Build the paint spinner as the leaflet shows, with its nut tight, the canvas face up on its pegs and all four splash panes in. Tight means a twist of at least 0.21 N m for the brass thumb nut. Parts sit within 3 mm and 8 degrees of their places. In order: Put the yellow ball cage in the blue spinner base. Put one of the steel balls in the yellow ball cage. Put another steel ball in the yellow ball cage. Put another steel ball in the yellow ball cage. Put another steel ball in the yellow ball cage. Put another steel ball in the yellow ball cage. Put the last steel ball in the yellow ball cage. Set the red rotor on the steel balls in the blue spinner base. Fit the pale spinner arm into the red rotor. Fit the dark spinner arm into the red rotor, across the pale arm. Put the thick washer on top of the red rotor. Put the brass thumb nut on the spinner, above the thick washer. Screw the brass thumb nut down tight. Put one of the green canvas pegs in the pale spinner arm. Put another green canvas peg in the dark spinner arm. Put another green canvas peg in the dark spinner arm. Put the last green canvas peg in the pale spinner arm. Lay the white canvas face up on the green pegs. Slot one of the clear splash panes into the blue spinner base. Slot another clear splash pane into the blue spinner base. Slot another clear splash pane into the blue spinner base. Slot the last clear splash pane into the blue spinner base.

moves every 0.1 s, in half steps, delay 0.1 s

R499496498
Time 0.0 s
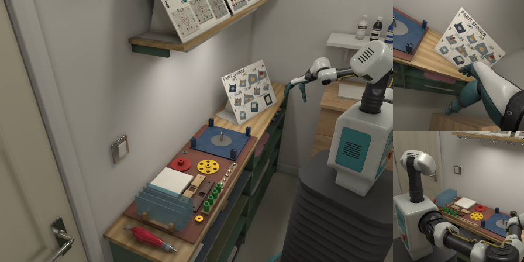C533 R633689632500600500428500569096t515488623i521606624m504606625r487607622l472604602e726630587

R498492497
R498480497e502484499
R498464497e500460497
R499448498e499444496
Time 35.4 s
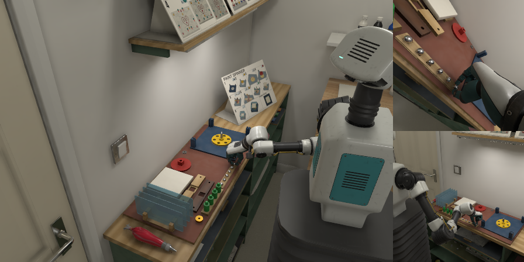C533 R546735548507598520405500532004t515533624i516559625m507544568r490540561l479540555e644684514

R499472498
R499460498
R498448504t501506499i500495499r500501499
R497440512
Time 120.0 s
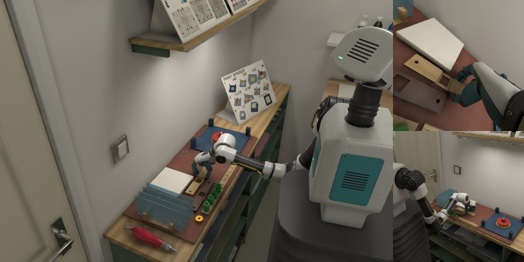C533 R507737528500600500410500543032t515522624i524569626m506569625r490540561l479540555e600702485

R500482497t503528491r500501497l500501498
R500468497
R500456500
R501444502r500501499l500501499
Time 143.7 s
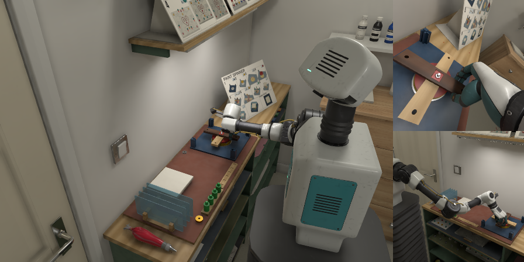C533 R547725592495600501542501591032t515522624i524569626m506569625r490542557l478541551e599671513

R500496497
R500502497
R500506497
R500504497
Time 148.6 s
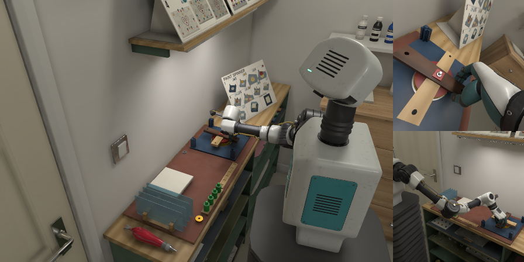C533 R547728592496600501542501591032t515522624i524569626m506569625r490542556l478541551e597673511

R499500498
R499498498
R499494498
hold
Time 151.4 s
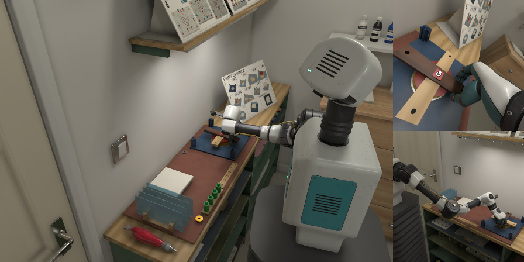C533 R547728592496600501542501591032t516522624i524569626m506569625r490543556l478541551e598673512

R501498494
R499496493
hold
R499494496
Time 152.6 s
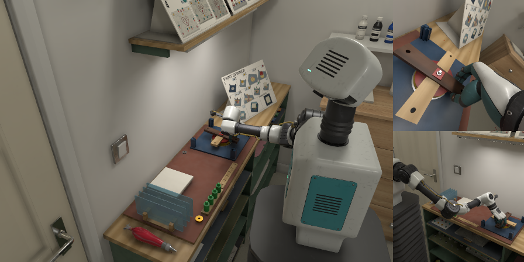C533 R547728591496600501542501591032t516522624i524569625m506568625r490543556l478541551e598673511

R496494498
hold
R496494498t500528492m500487494
hold
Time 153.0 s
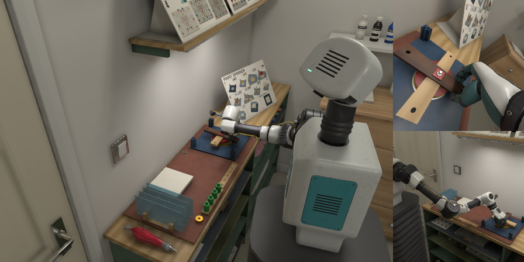C533 R547728592497600501543501591032t516522624i524569625m506568625r490543556l478541551e597673511

R499496498
hold
R499498498
R498500497
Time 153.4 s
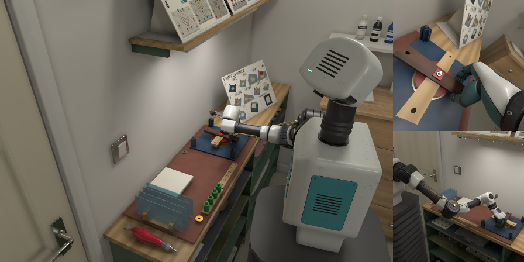C533 R547727592497600501543501590032t516522624i524569625m507569625r490543556l478541551e597673511

hold
R496498498
R494496499
R494494499
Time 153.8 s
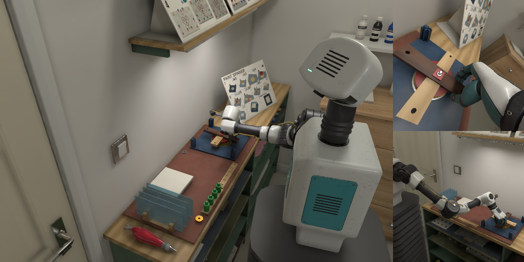C533 R547728592497600501543501590032t515522624i524569625m507569625r490543556l478541551e596674511

R499494498
R500496497
R498500497
R498500497
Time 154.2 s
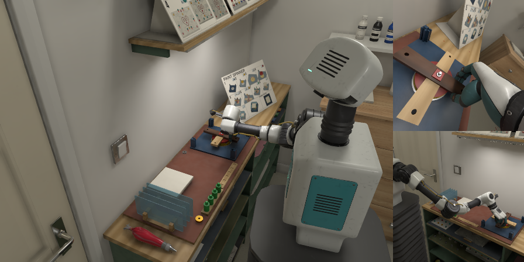C533 R547727592497600501543501590032t515522624i524569625m507569625r490543556l478541551e597673511

R499500498
R498498497
R496496498
R497494500
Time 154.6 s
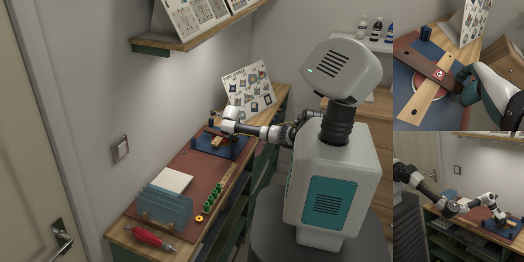C533 R547728592496600501543501590032t515522624i524569625m507569625r490543556l478541551e596674511

R500496500t503528492i498485496
R500498500
R499500498
R499500498
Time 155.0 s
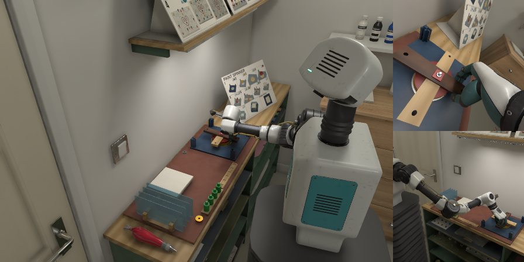C533 R547728592496600501542501591032t514521624i524568625m507569625r490543556l478541551e596673511

hold
R499496498
hold
hold
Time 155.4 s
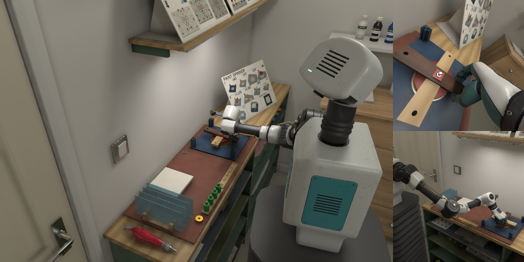C533 R547728592496600501542501591032t514521624i524568625m507569625r490543556l478541551e596673511

R500498497
R500500497
hold
hold
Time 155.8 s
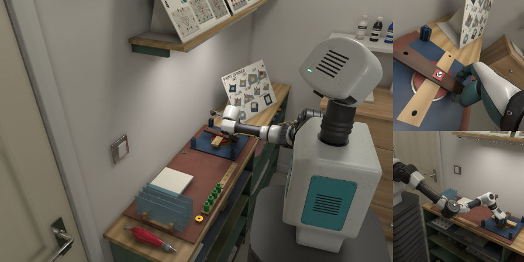C533 R547728592496600501542501591032t515521624i524568625m507569625r490543556l478541551e597673511

R502496499t504528492
hold
hold
R500498497
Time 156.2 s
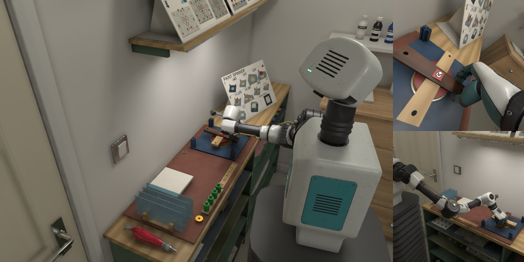C533 R547728593496600501542501591032t515521624i524568625m507569625r490543556l478541551e597673511

R500500497
hold
R502498499
R502494496
R502496496
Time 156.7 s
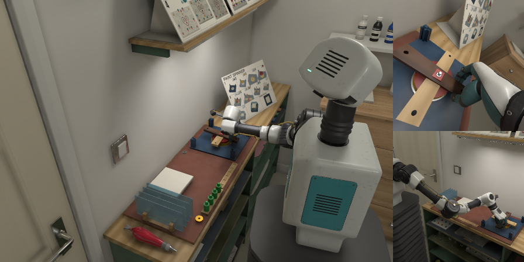C533 R547728593496600501542501591032t515521624i524568625m507569625r490543556l478541551e597673511

hold
R500500497
R500500497
hold
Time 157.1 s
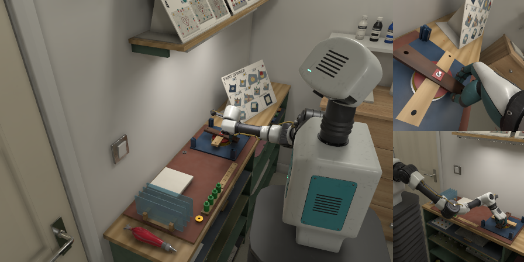C533 R547728592496600501542501591032t515521624i524568625m507569625r490543556l478541551e597673511

R502496496
hold
hold
hold
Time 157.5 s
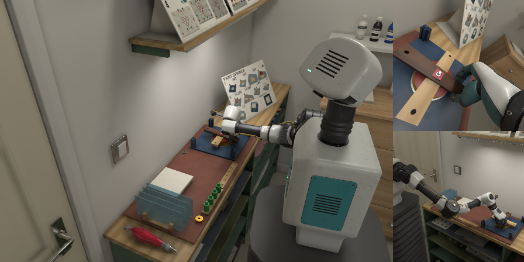C533 R547728592496600501542501591032t516521624i524568625m507569625r490543556l478541551e598673511

R500498497
R500500497
R502500496
R502496493
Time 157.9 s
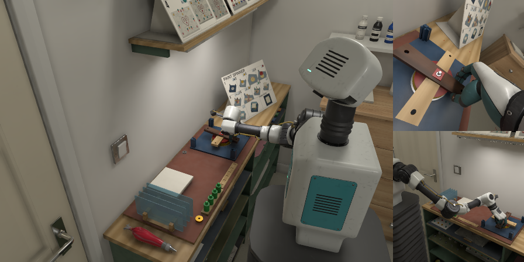C533 R547728592496600501542501591032t516521624i524568625m507569625r490543556l478541551e597673511

R502494496
R500498497
hold
hold
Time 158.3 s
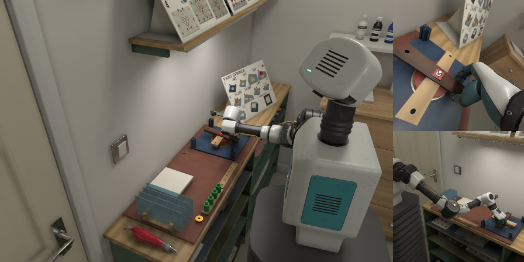C533 R547728592496600501542501591032t516521624i524569625m507568625r490543556l478541551e598673511

hold
hold
R501494494
R501496494
R500498497
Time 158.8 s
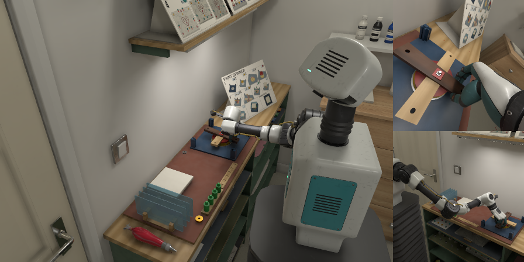C533 R547728592496600501542501591032t517521624i524569625m507568625r490543556l478541551e598673511

hold
hold
hold
R499496496
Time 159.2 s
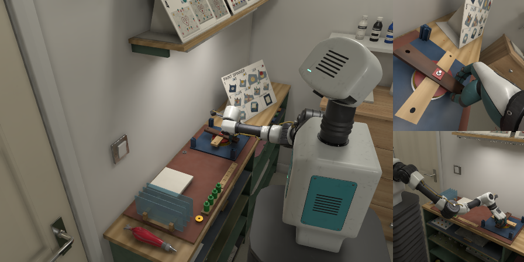C533 R547728592496600501542501591032t517521624i524569625m507568625r490543556l478541551e598673511

R496494495
hold
R498494497
R498494497
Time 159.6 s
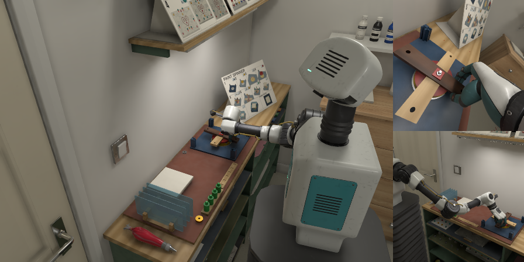C533 R547728591497600501542501591032t517521624i524569625m507568625r490543556l478541551e598673511

R496494498
R494492499
R496494498t501529492
R499496498
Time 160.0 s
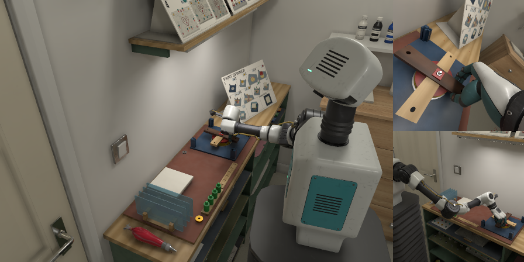C533 R547727591497600501543501590032t517521624i524569625m507568625r490543556l478541551e597673511

R500498497
R500500497
hold
R499500498
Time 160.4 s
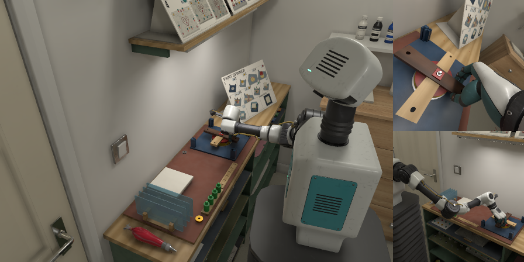C533 R547727591497600501542501591032t516521625i524569625m507568625r490543556l478541551e597673511

R496498498
R496496498
R498494501
hold
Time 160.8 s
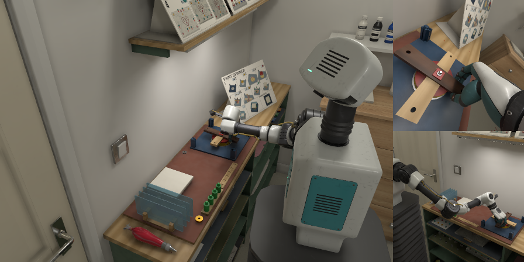C533 R547728592497600501543501590032t516521625i524569625m507568625r490543556l478541551e597673511

R500498500
hold
hold
R500498497
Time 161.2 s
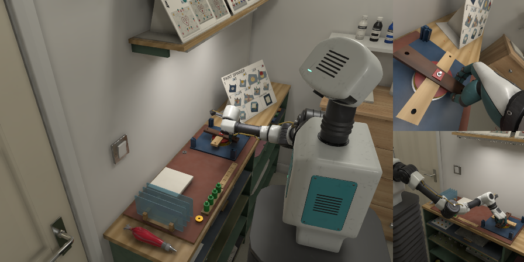C533 R547728592496600501542501591032t515521624i524569625m507568625r490543556l478541551e597673511

hold
hold
hold
R499496498500500497500
R498494497499500496500
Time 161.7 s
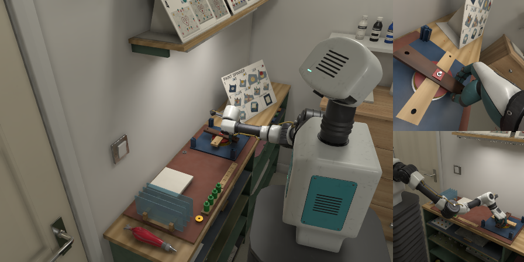C533 R547728592496600501542501591032t515521624i524569625m507569625r490543556l478541551e597673511

R498494497498500494500
R497494500498500494500
R497494500498500494500
R498492497498500494500
